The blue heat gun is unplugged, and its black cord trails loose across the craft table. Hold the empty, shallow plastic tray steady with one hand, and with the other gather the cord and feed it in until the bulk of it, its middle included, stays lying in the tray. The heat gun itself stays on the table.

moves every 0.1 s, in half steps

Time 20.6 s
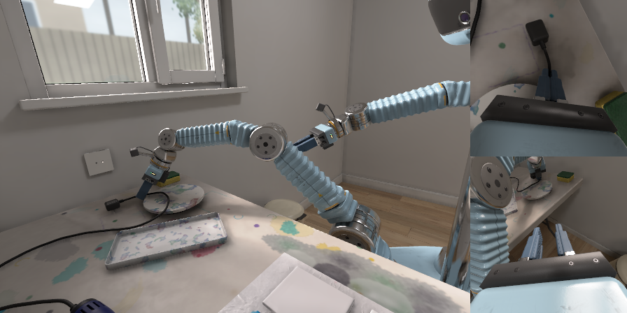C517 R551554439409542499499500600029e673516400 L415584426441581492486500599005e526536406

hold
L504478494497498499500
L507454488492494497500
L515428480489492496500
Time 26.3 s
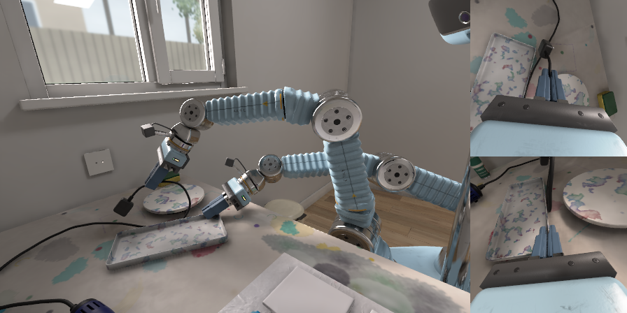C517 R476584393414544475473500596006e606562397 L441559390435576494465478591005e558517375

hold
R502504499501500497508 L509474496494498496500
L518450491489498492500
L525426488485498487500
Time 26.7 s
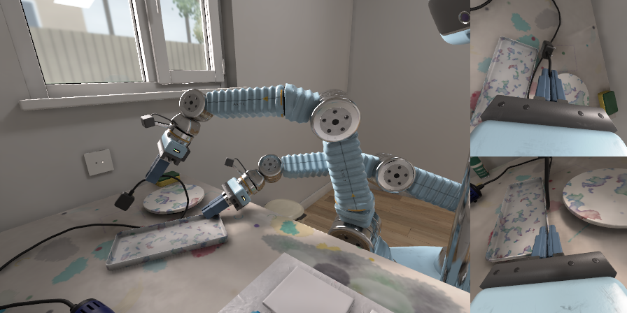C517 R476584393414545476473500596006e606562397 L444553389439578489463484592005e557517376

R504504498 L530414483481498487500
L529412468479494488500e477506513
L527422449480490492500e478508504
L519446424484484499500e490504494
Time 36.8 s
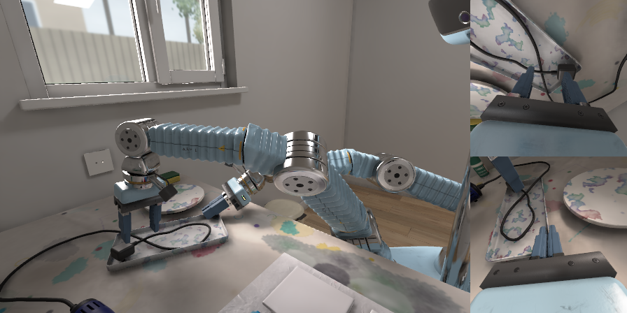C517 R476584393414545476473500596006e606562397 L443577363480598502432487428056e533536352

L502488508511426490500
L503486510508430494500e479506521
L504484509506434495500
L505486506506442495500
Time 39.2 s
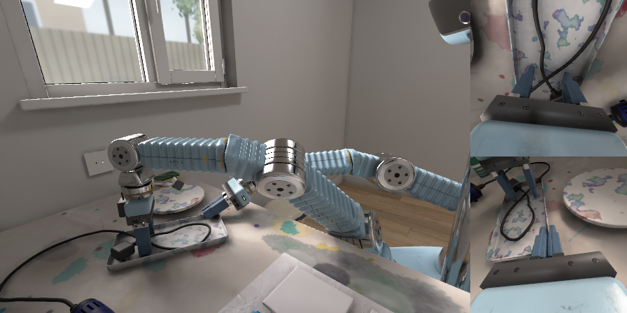C517 R476584393414545476473500596006e606562397 L444587367496600499526500403056e525540357

hold
L501504502502500499494
hold
L502504504501500502494
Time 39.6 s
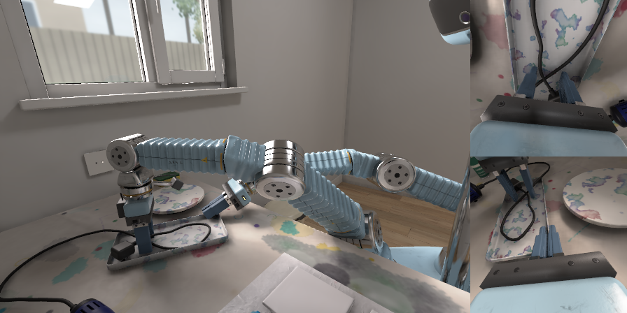C517 R476584393414545476473500596006e606562397 L444587366497600499526500403040e524541357

hold
L502504504502500499494
hold
L501504502503500501494
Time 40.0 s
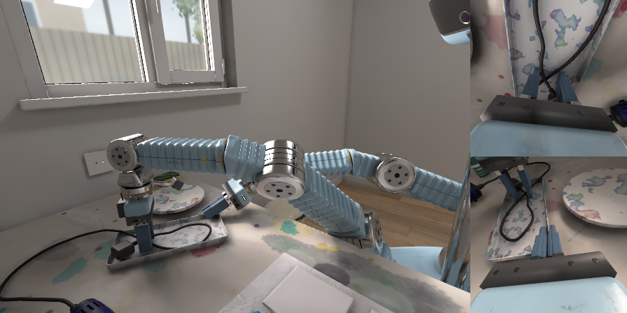C517 R476584393414545476473500596006e606562397 L444587367497600499526500403030e525541357

L501504502501500502500
L502504504500500500494
hold
L501504502503500501494
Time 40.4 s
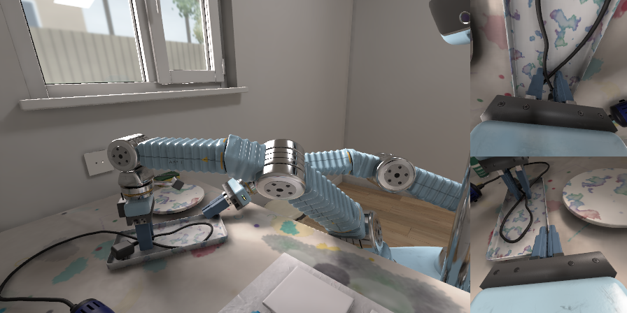C517 R476584393414545476473500596006e606562397 L444587367496600499526500403020e525541357

hold
L501504502500500500494
hold
L501504502502500499495
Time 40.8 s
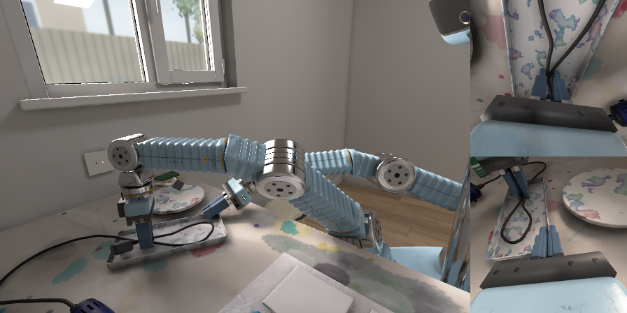C517 R476584393414545476473500596006e606562397 L444587367496600499526500403012e525541357

hold
L502504499501500502496
hold
L501504502502500499497
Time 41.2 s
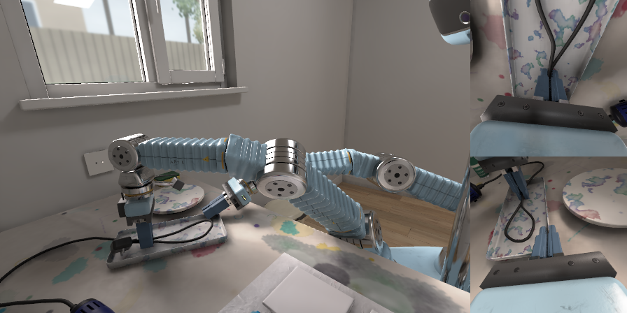C517 R476584393414545476473500596006e606562397 L444587367496600499526500403006e525540357

hold
hold
hold
L501504502501500502497
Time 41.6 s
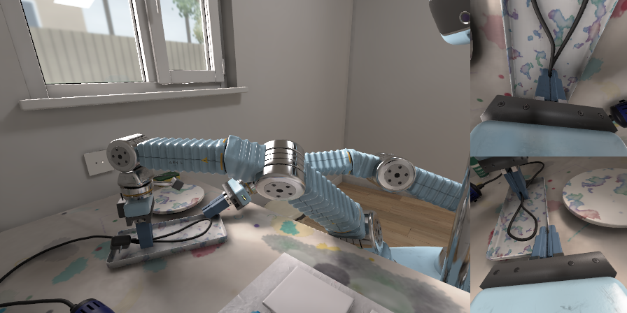C517 R476584393414545476473500596006e606562397 L444587367496600499526500403005e525541357

L501504502501500502504
hold
hold
hold
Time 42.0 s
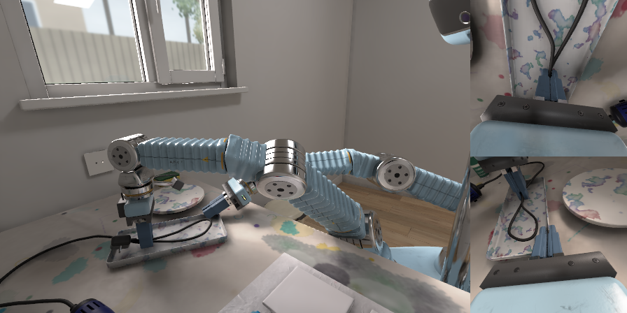C517 R476584393414545476473500596006e606562397 L444587367496600499526500403006e525540357

hold
L503476501500502504500
L504444500500506509500
L513410498498508514500
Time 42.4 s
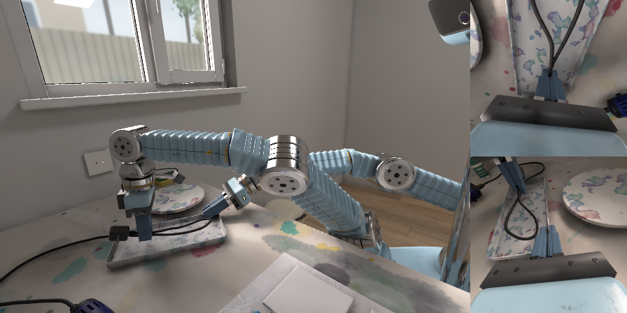C517 R476584393414545476473500596006e606562397 L444580367492600499523501403005e527539358

L521392497495510518500
L529384495494514520500
L538390495493516523500
L544404494493516523500e571458499
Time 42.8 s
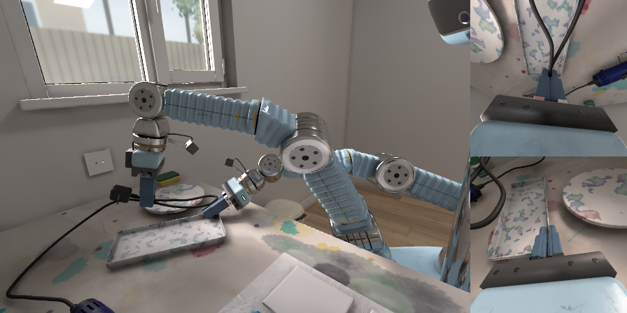C517 R476584393414545476473500596006e606562397 L450558366476597496513500401005e538528362

L549416496493516521500e571470477
L560420491491516522500e580476464
L573422491489516523500e593480458
L587432492485520520500
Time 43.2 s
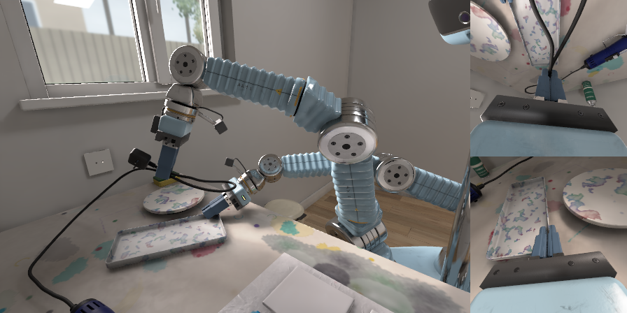C517 R476584393414545476473500596006e606562397 L464542365459591493501493400005e556523356

L591448492482526513500
L584468491480530505500
L573486490480532496500
L557496490482534491500
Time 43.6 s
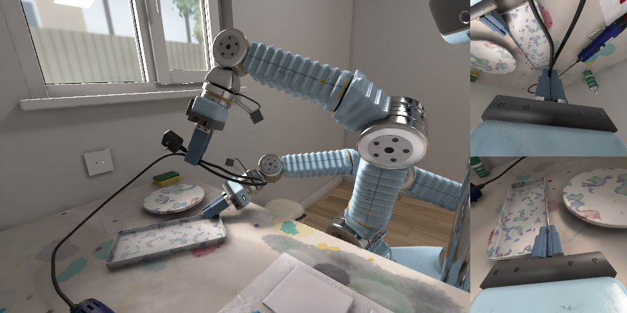C517 R476584393414545476473500596006e606562397 L480536364455589490479478405005e571523347

L549498492481534489500
L543498493481532489500
L539498494483532488500
L537500493483534488500
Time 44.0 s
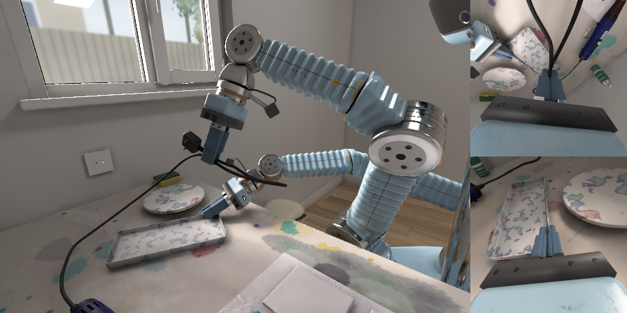C517 R476584393414545476473500596006e606562397 L488536363460591488455469416005e574525343

L533500495483534488500
L531498496485534487500
L530498497485534487500e504502498
L524498495486534489500e513494509
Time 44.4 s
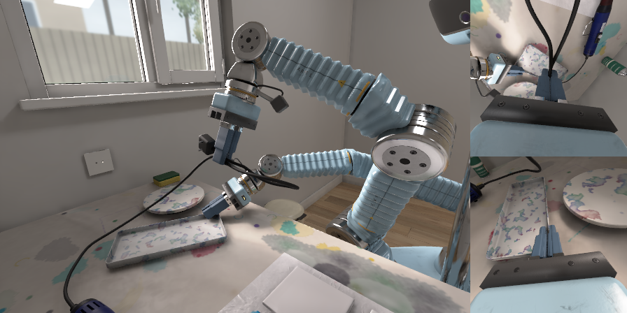C517 R476584393414545476473500596006e606562397 L494537362465593487435466432005e575526341

L522496496486534489500e515492513
L521496497488536488500e514490515
L519498498488536488500e516488519
L514498498488536488500e510492515
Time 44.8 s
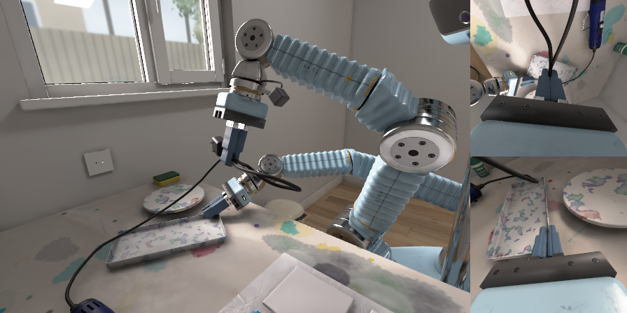C517 R476584393414545476473500596006e606562397 L498537361470594487416467458005e579524344

L513498498490536489500e501496506
L510498497490536489500e502496508
L508498498490536489500e501494511
L506500499490536489500e502494513
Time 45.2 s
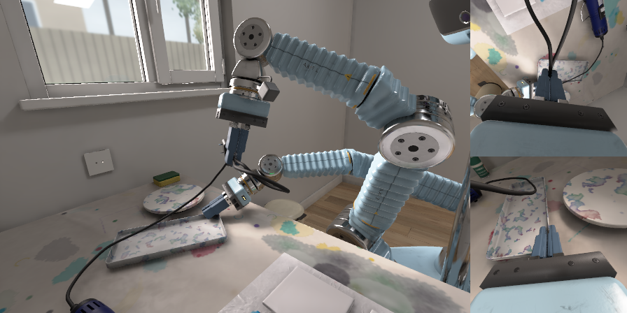C517 R476584393414545476473500596006e606562397 L500537361474596487405472484005e579523346

L505500497491538491500
L504500498491538491500e495498504
L502502499493536490500e497496512
L502502499494534492500
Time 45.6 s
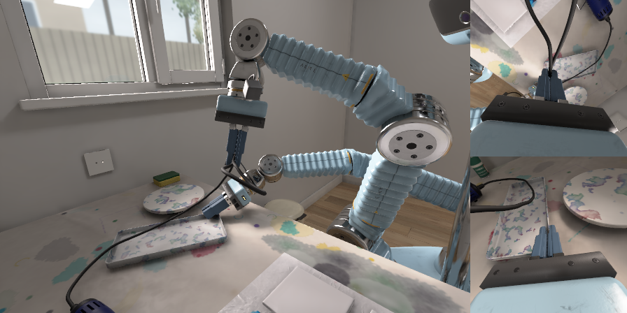C517 R476584393414545476473500596006e606562397 L500538360478597488403479512005e579522347

L502502499494534492500e493500499
L502502499495530494500e498496505
L500502500495526494500
L502502499496526495500
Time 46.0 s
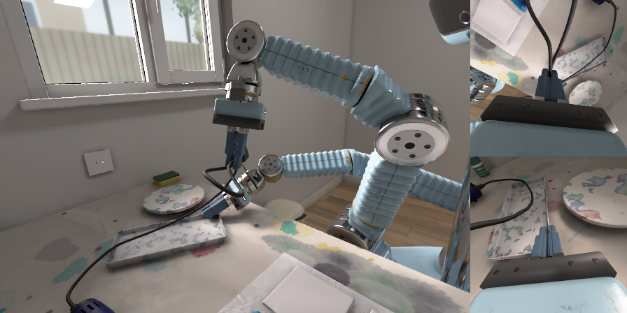C517 R476584393414545476473500596006e606562397 L500539360480597489407485533005e578522348

L502502499497526495500
L502502499497524495500e495500503
L500502500497524493500e501492515
L500502500495524494500
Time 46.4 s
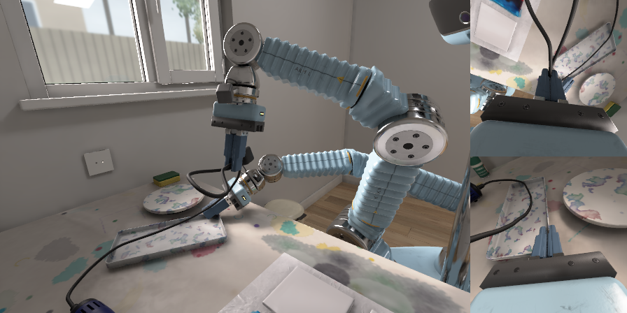C517 R476584393414545476473500596006e606562397 L500540360482598490413489548005e578522348

L500504500496526495500
L500504500497526495500
L500502500497526495500e494502501
L499502498497524495500e500496513
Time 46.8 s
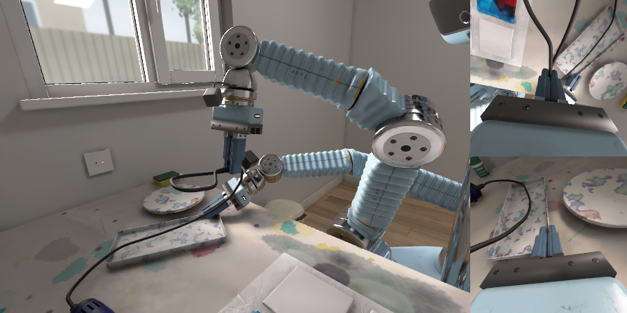C517 R476584393414545476473500596006e606562397 L500542360484598490425495566005e576523347

L499504498497524495500
L500504500497526495500
L500504500497526495500
L500504500497524495500
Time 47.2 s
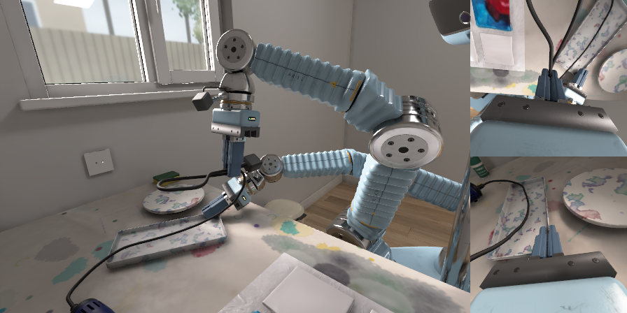C517 R476584393414545476473500596006e606562397 L499543360487599491438499578005e575523347

L497504499497524495500e495498503
L497504499498526496500e502492513
L498504501498526496500
L498504501497526495500
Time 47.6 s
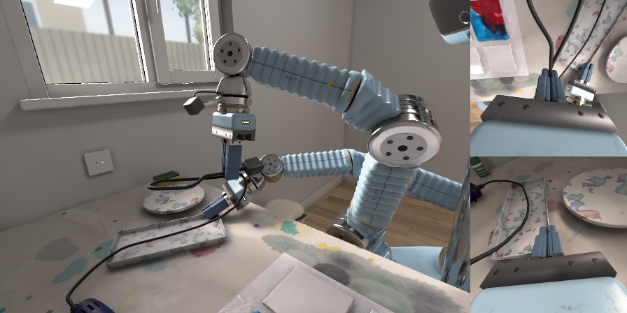C517 R476584393414545476473500596006e606562397 L498545360488599492454502589005e575523347

L497504499497526495500
L497504499498524496500
L497504499498524496500
L497502499497524495500
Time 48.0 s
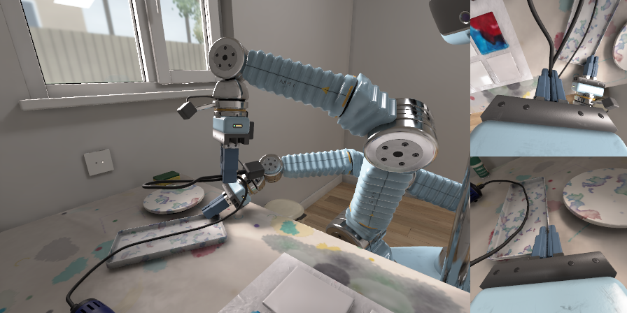C517 R476584393414545476473500596006e606562397 L497547360490599492471505595005e572524345

L496502502498522496500
L498500501499514498500
L502498499499506498500
hold
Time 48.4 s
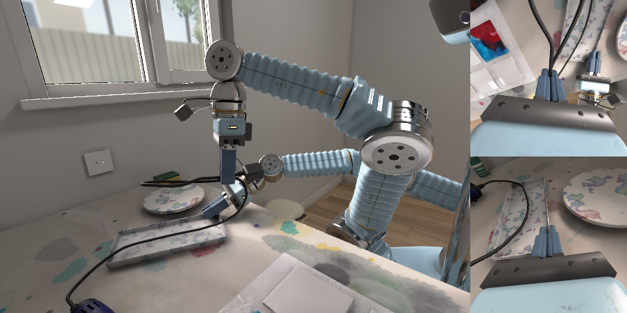C517 R476584393414545476473500596006e606562397 L497547360491599492479506598005e571525344

hold
hold
hold
L501498502
hold
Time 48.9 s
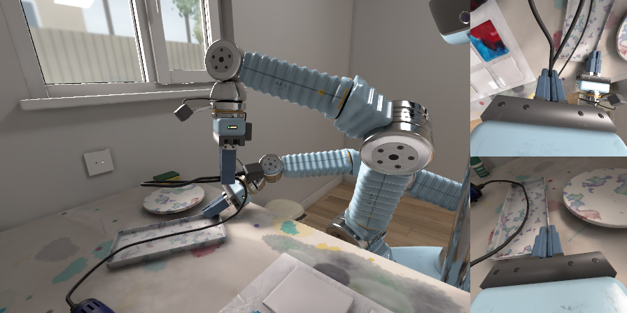C517 R476584393414545476473500596006e606562397 L497547360491599492479506598005e570525344

hold
L500500500
L494514501495506498500
L484530499488510497500
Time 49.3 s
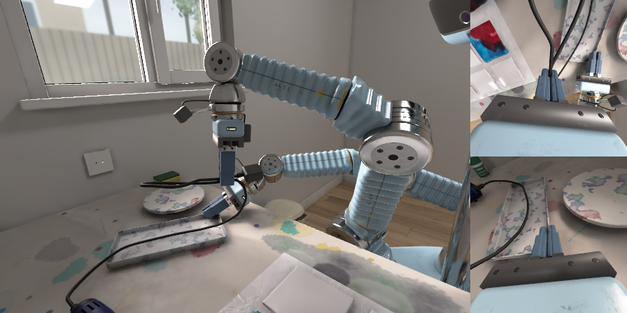C517 R476584393414545476473500596006e606562397 L496549360492599491480507598005e570525344

L476544501483514497500e487496511
L471550500481516498500
L467556500481516498500
L463558502483516497500
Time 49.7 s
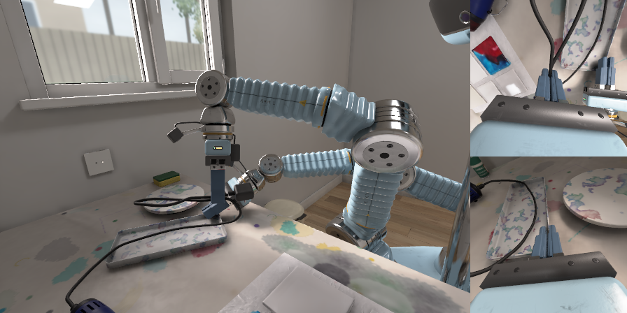C517 R476584393414545476473500596006e606562397 L490560360493597479491521597005e567524346

L462558505486514498500
L461556507488512499500
L460556508
L459552511
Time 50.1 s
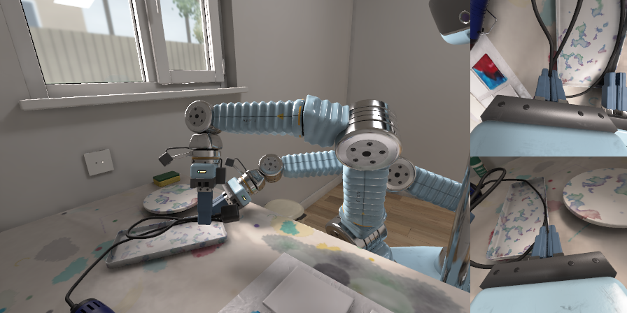C517 R476584393414545476473500596006e606561397 L481573361493595471500529596005e560524350

L463544516505498502500
L468534517512496501500
L476522516513494500500
L484514512512494501500
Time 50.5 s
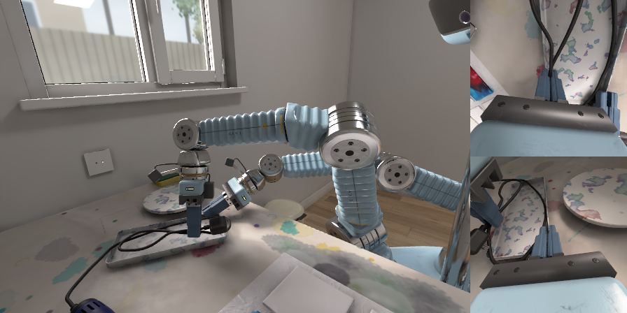C517 R476584393414545476473500596006e606561397 L474581364494597477497523597005e554524353

L488510512512494501500
L490508511512494501500
L492506511512492501500
L494504510512492501500
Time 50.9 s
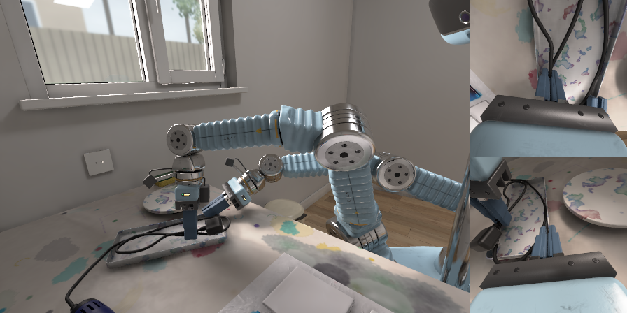C517 R476584393414545476473500596006e606561397 L471584366494599484492515599005e552525353

L495502509512492501500
L495502509511492499500
L495500509511494499500
L496500506509496500500
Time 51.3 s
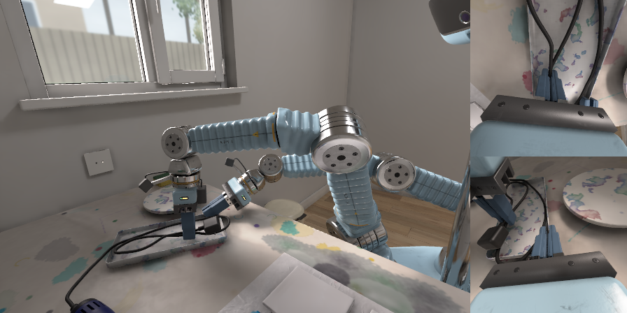C517 R476584393414545476473500596006e606561397 L470585368495600492487507599005e550526352

L499500503
L501498502
hold
hold
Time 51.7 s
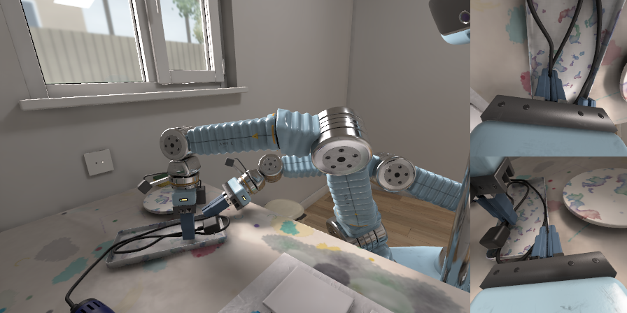C517 R476584393414545476473500596006e606562397 L470585369495600494487505599005e550526352

L497500508503496496500
L494502516503492492500
L491502522503490492500
L491502522504490494500
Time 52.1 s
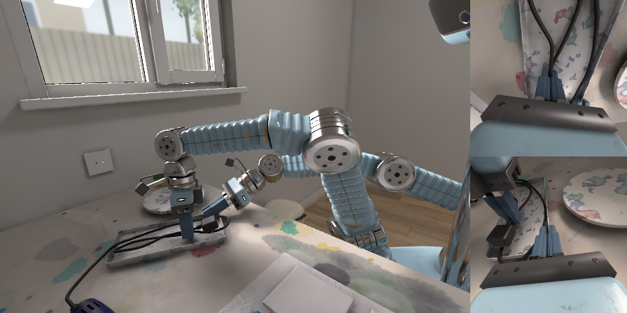C517 R476584393414545476473500596006e606561397 L468586371500600496483504598005e547527355

L492500520505490496500
L493498517504490498500e482502522
L492498515504490498500e485502520
L490498511504490500500
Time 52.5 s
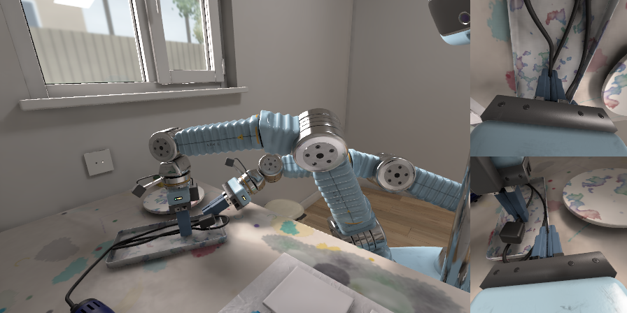C517 R476584393414545476473500596006e606562397 L466586375503600499476502597005e543527359

L490498511504490500500
L492498511505490502500
L494498510505490502500
L493498508505490502500
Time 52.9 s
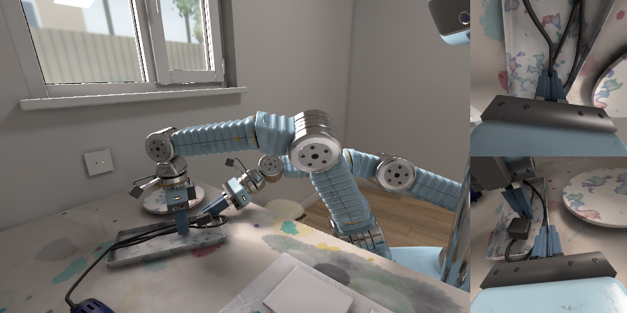C517 R476584393414545476473500596006e606562397 L464587377503600502470499595005e541528360

L493498508506490504500
L494496505504490505500
L495496504504492505500
L494496505504492503500
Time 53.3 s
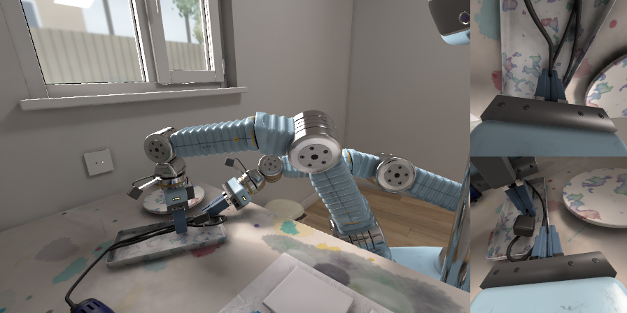C517 R476584393414545476473500596006e606562397 L462587379500600506463495593005e541528360

L497498504
hold
hold
hold
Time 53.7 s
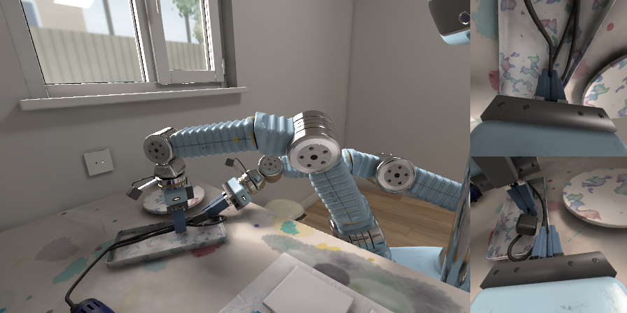C517 R476584393414545476473500596006e606562397 L462587379499600507461494592005e541528360

L499496498501502502500
L497496499500504504500
L496496497500504504500
L496498497500504504500
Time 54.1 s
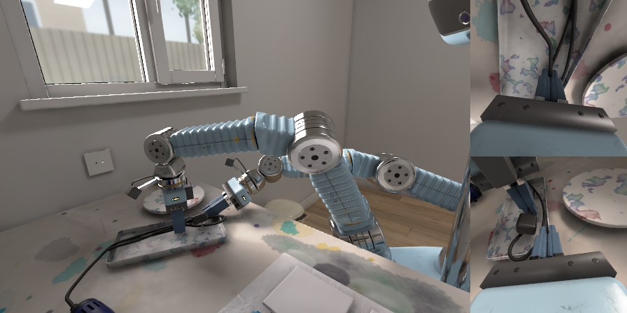C517 R476584393414545476473500596006e606562397 L461587379498600507464493593005e541528360

L496498497501504506500
L496496497499504507500
L496496497498504505500
L495496498498504505500
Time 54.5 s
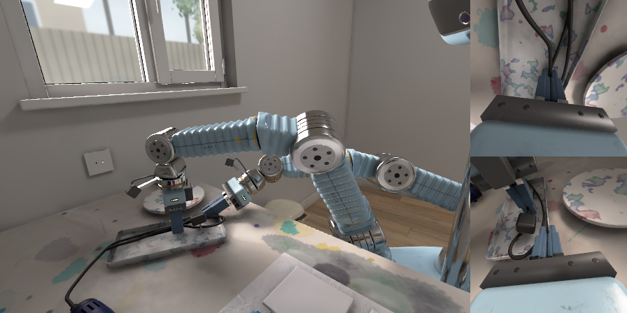C517 R476584393414545476473500596006e606562397 L460587378494600506467492594005e542528359

L495496498500504504500
L495496498501504506500
L495496498501504506500
L496496497498504505500
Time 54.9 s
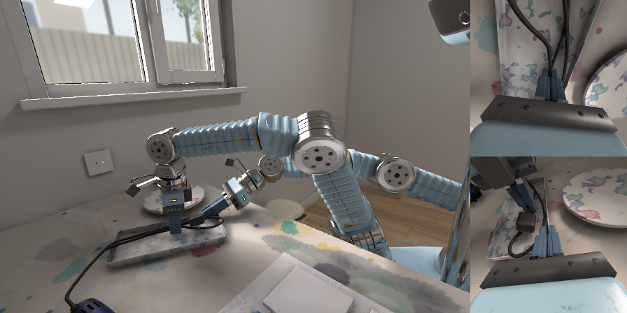C517 R476584393414545476473500596006e606562397 L459586378491599506471491595005e543528358

L496498497498504505500
L495498498498504505500
L495496498500504504500
L495496498501504506500
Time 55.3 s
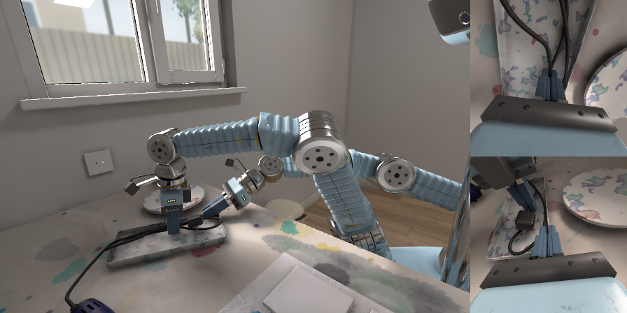C517 R476584393414545476473500596006e606562397 L457586378488599506474491596005e543528357

L496496497501504506500
L496496497498504505500
L495496498498504505500
L495498498500504504500
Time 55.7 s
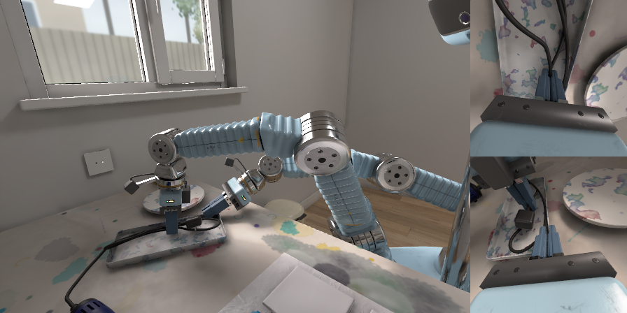C517 R476584393414545476473500596006e606562397 L457586377485599506477491597005e544528356

hold
L499496498499500503500
hold
hold
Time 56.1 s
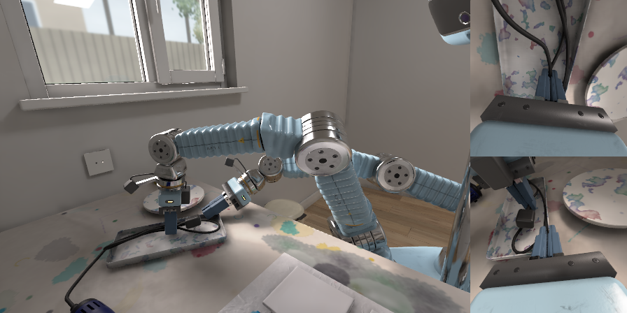C517 R476584393414545476473500596006e606562397 L456586377484599506479491597005e544528356

L509498500501498497500
L517498503502496495500
L521498503504494494500
L523498502503494492500
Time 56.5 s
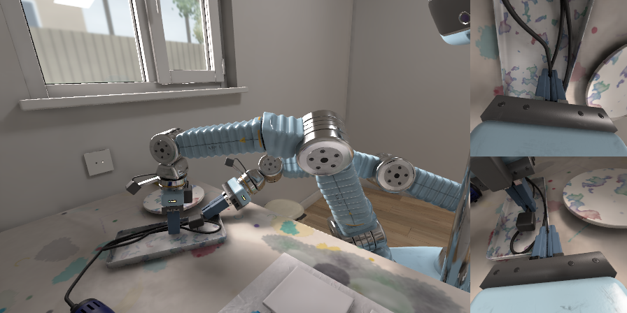C517 R476584393414545476473500596006e606562397 L458586377487599507476490597005e545528356

L524498504503496492500
L524498504503496492500
L521498503503494492500
L520498504501496493500
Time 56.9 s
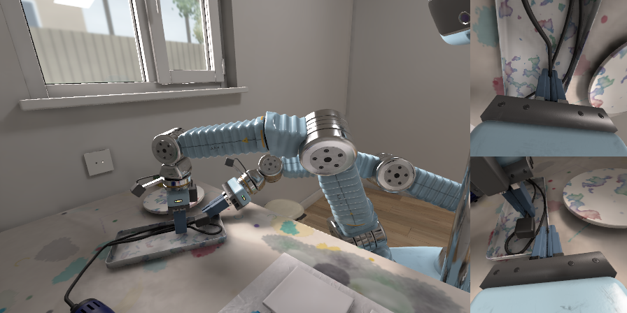C517 R476584393414545476473500596006e606562397 L463587378492599508472490596005e546527355

L512498503500498496500
hold
hold
L504496498503500496500
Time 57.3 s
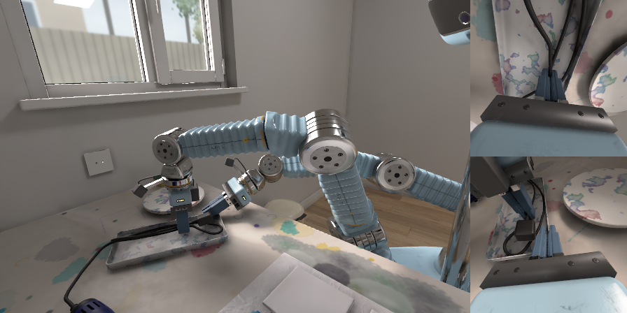C517 R476584393414545476473500596006e606562397 L464587378494599508471490595005e546527355

L504496500503500492500
L504498500502498490500
L504498500502498490500
L504496498504498489500
